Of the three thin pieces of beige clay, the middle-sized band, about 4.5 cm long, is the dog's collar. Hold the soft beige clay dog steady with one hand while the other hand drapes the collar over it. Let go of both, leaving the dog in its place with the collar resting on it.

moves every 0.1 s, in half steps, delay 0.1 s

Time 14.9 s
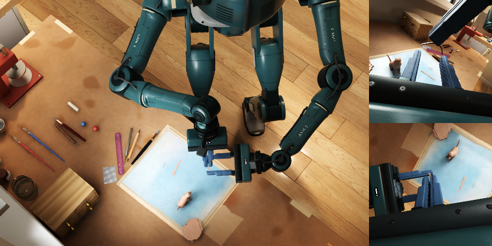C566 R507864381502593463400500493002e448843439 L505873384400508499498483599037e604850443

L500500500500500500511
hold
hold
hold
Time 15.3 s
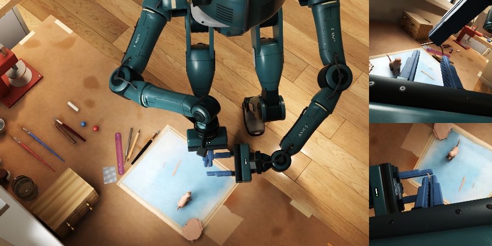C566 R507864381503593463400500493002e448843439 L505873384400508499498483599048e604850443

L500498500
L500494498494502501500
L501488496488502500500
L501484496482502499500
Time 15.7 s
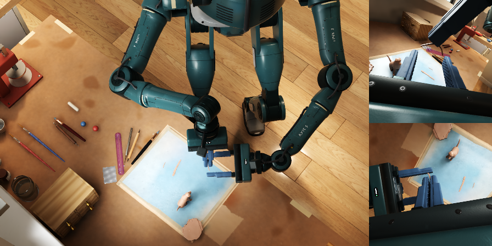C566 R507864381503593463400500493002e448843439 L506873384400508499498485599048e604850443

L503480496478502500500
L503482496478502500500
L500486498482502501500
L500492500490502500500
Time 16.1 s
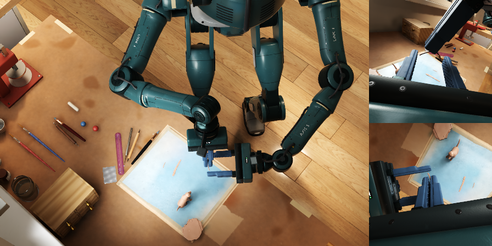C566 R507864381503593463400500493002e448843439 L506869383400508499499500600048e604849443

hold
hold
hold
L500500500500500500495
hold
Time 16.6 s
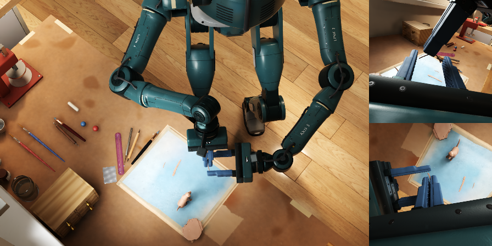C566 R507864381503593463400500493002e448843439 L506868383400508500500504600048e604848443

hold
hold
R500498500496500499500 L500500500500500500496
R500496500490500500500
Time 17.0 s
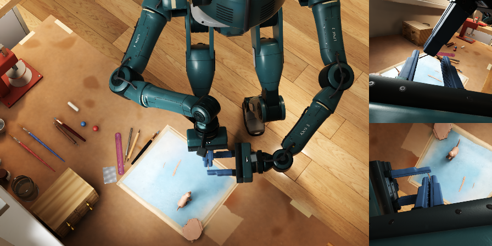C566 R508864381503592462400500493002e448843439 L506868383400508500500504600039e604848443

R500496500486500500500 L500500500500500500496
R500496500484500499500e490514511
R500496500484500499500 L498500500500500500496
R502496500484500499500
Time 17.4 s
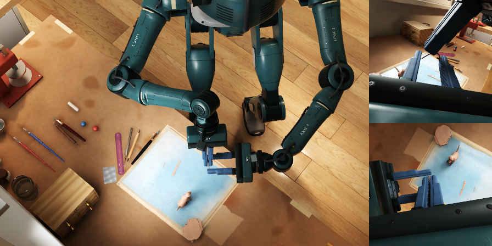C566 R507863381503588453400500493002e446844440 L506868383400508500500504600031e604848443

R502498500486500500500 L500500500
hold
R500498500
hold
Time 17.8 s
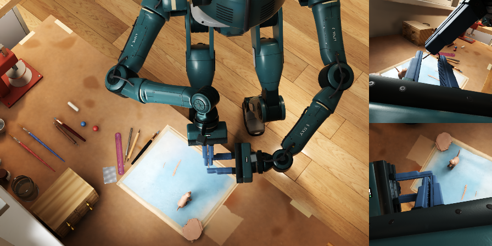C566 R508863381503584446400500493002e444846442 L506868383400508500500504600031e604848443

hold
R500498500510500500500 L500500500500500500496
R500498498520500499500 L500500500500500500492
R500496498524500500500
R500498498522498502500
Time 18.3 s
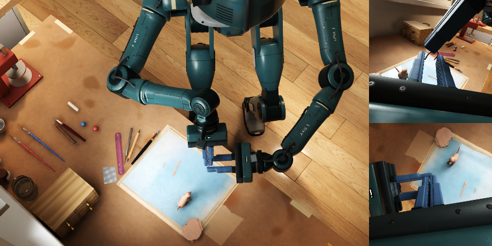C566 R508862381503589455400500493002e446844441 L506868383400508500500504600023e604848443

R500498500514498502500
hold
hold
hold
L500500500500500500505
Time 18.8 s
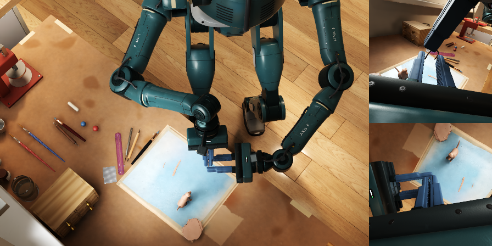C566 R508862381503593462400500492002e448842438 L506868383400508500500504600023e604848443

hold
hold
hold
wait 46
L500500500500500500504
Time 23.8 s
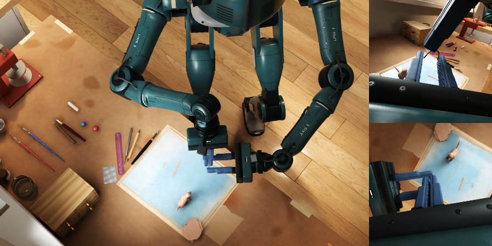C566 R508862381503592462400500492002e448842439 L506868383400508500500504600028e604848443

hold
hold
hold
L500500500500500500505
hold
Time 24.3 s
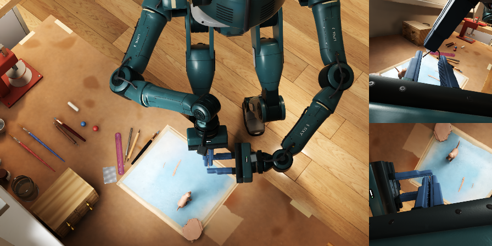C566 R508862381503592462400500492002e448842439 L506868383400508500500504600037e604848443

hold
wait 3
L500500500500500500496
hold
R500498500
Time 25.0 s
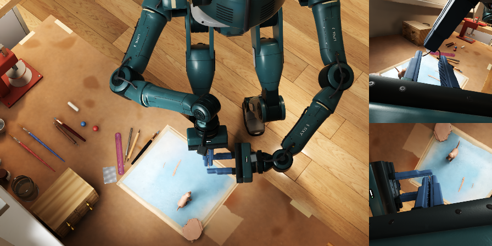C566 R508862381503592462400500492002e448842439 L506868383400508500500504600033e604848443

hold
L500500500500500500497
hold
R500496500
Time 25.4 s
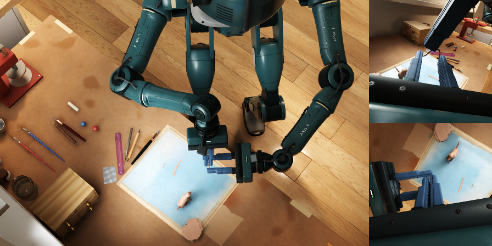C566 R508862381503592462400500492002e448842438 L506868383400508500500504600030e604848443

R500492500
R498488500e494484497
R498488500e492480497
R498486498e494482497
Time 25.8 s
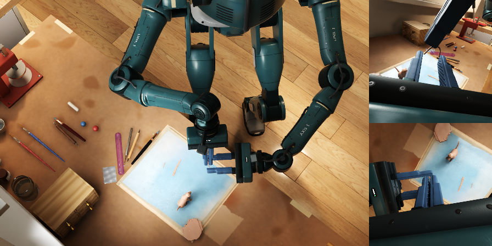C566 R507860381503592462400500492002e448840438 L506868383400508500500504600030e604849442

R500488500e498488498
R498492500
L500500500
hold
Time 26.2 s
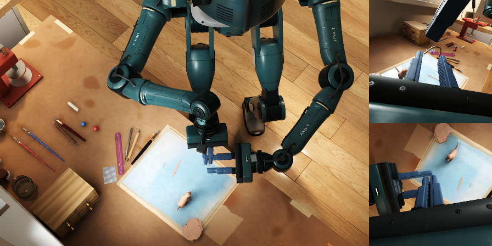C566 R507858381503592462400500492002e447838438 L506868383400508500500504600030e604848442

hold
R500498500500502500500
R498498500
R496496499501508496500 L502500500
R494494499499516494500 L504500501
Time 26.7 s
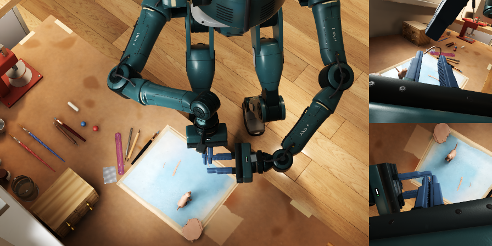C566 R507857381503593462400501495002e447838438 L506868383400508500500504600030e604848443

R492494497499528492500e494486499 L510500500
R490494496500540488500e492480499 L516500501
R488494496501552484500e492478499 L522500502
R488494496499560482505e496488499 L526500502
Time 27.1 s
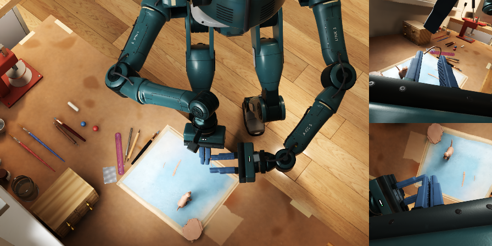C566 R505856380500592462403509523002e446835437 L509868383400508500500504600030e607848443

R487496496498570477500e498486498 L530500501
R488500496498574477505e496486499 L536500500
R488504496496578475500 L540500503
R490506496496578475505e500492498 L544500503
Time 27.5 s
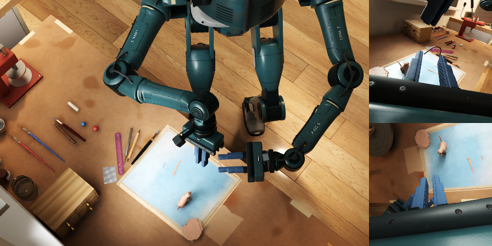C566 R502856379495592462431524568010e446833437 L516868384400508500500504600030e613848444

R490510496494578475500e502498498 L544500503
R491510494492578476504e504504499 L544500503
R493516495492576476500e502498498 L544500503
R493518495492576476505 L546502502
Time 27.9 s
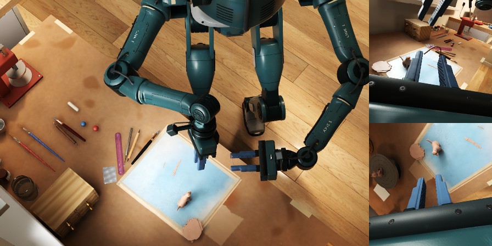C566 R501858378491592462476535591019e446833437 L525868384400508500500504600030e619848446

R493518495490576476500 L544500503
R492522497490578476505e506510499 L544500503
R495524495488576478500e502504500 L540500503
R495526495486576477505 L538500502
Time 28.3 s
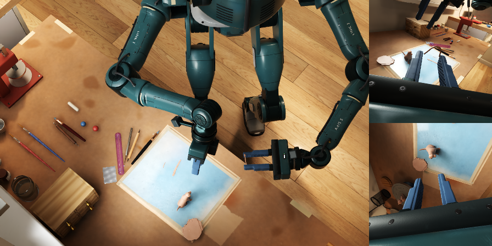C566 R499863377485592463540540582029e447834437 L535868385400508500500504600030e626848449

R495530495486578477500 L534500502
R493530495486576477505e504510501 L528498501
R493532495484576477500 L522500502
R493534493482576477504 L516500501
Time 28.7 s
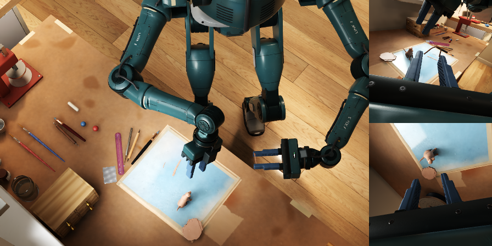C566 R498869376480591463580537548039e448837437 L541868385400508500500504600030e629848451

R495538493482574477500e506514501 L510500500
R493538493480576476503e506512501 L508500499
R493536493479576478500e504508501
R495542493479574478500e508514501
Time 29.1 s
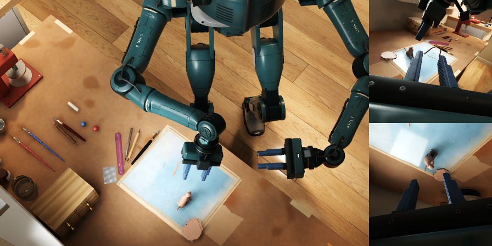C566 R496876375475590464597524493046e450840437 L543868385400508500500504600030e631847451

R491542490479566480500
R491540492483556483500
R493538493484546485500e508520503
R495532493488536490500e504504499
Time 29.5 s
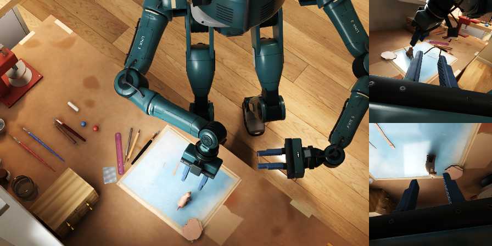C566 R495885373471589464585507448046e452844438 L543868385400508500500504600030e631847452

R495526495493524493500e502500498
R497520495495514495500
R496514497
R498510498500502500500
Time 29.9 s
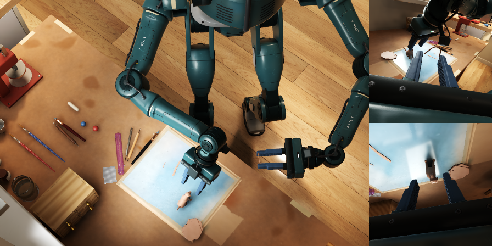C566 R494890372470588464576500435046e452845438 L543868385400508500500504600030e631847452

hold
hold
hold
R496510497
R493522493500500500497
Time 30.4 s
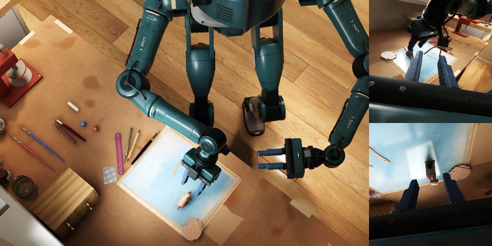C566 R494891371469588465576500435046e453846438 L543868385400508500500504600030e631847452

R489534490
R488538488500502500497
R488534488
R491526490
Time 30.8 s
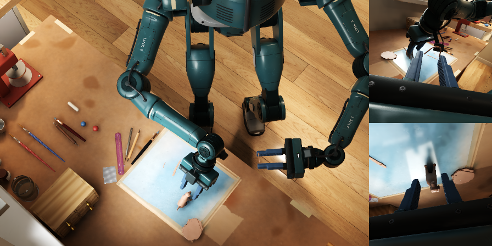C566 R491899369469588465575500434040e453849439 L543868385400508500500504600030e631847452

R495516493
R497512495
hold
R500502498500500500497
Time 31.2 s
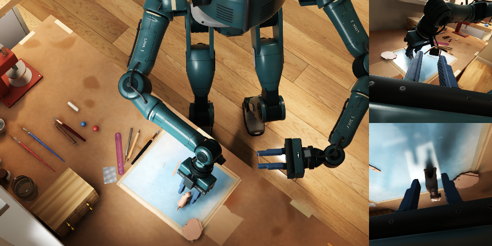C566 R490902368469588465575500434040e454850439 L543868385400508500500504600030e631847452

R500500498500500500481
hold
hold
hold
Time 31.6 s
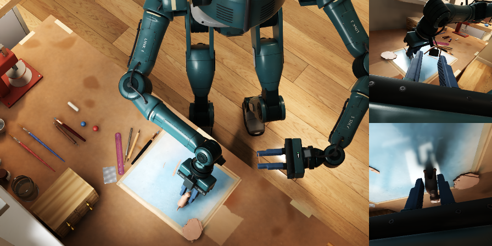C566 R490902368469588465575500434022e454849439 L543868385400508500500504600030e631848452

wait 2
R500490500
R500480500
R500474500
R500478500
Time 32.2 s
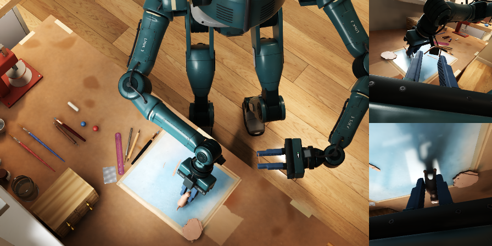C566 R490900367469588465575500434022e453848439 L543868385400508500500504600030e631848452

R500486500
hold
hold
hold
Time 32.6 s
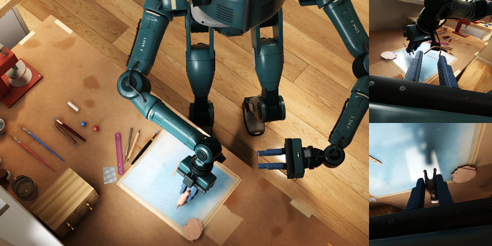C566 R490897367469588465575500434022e453847438 L543868385400508500500504600030e631848452

R500500500500498500500
R500498502500496500500
R500494502500494500500
R499490504500490500500
R501486504500484500500
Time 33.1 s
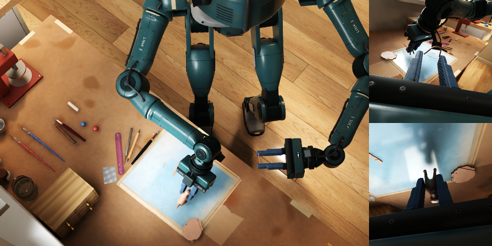C566 R490896368470588464577500437022e452847439 L543868385400508500500504600030e631848452

R501482506500480500500
R501480506500474500500
R501480508500472500500
R500482510500470500500
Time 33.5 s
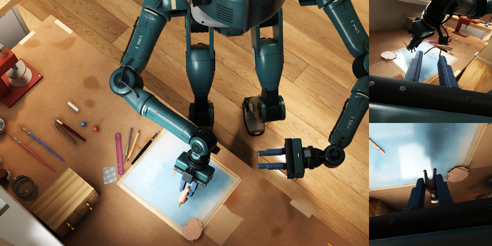C566 R490892370477588459588500452022e446845441 L543868385400508500500504600030e631848452

R502482511500468500500
R502482511500468500500
R503482509500468498500
R500484510500466498500
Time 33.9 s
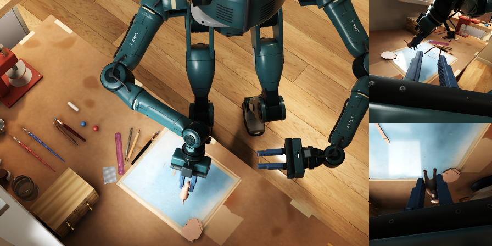C566 R491889372486588455596500472022e441844443 L543868385400508500500504600030e631848452

R502484511500466500500
R502486511500466500500
R503484509500466500500
R503486509500466500500
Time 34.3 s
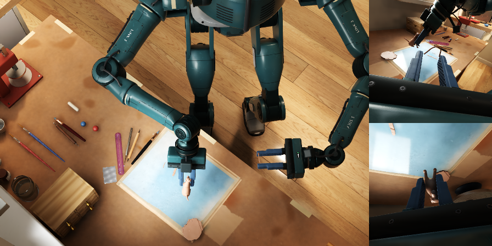C566 R491885374498588453600500497022e435842446 L543868385400508500500504600030e631848452

R504486511500466500500
R504488511500464500500 L498500500
R503488509500464500500 L496500499
R505490509502464500500 L490500498502500500500
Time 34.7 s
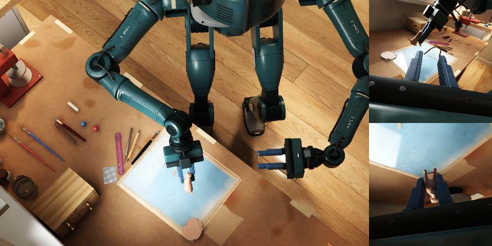C566 R492882376511588454597500523022e430840450 L543868385400508500500504600030e631848451

R505490509502464500500 L486500498
R505490507500462498500 L480502499504498499500
R503490509500462498500 L476502498504498499500
R505492509500462500500 L470500497504498501500e485496491
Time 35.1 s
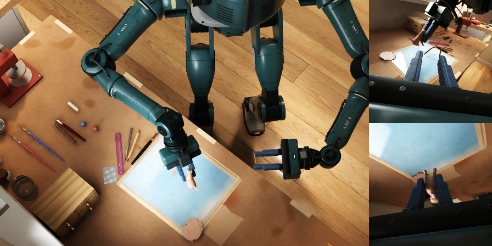C566 R493880377523588459588500548022e427838452 L540868385400508499499502600030e629848451

R507492507500462500500 L466502496506498501500
R507492507500462500500 L462502496508496499500
R507492507500460500500 L458502497508496499500
R507494507500460500500 L458502495506496499500
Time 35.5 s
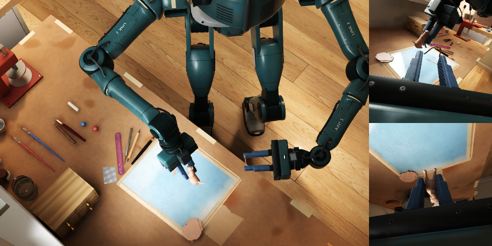C566 R494878380534588468568500573022e426837453 L531869384400508497497497600030e624848448

R509496508500462500500 L458504495506498501500
R509496508500460500500 L458502495508498501500
R509496506500460500500 L458502495508496499500
R511496506500460500500 L458502495508496499500
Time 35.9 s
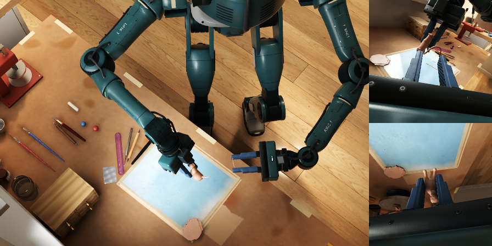C566 R496877381542588479544500590022e427837451 L522869383400508496495491600030e618848446

R511498506500460500500 L458504495508496499500
R511498506500462500500 L462504496506496499500
R511498506500466500500 L464502498506498501500
R509498506500472500500 L470502497506498501500
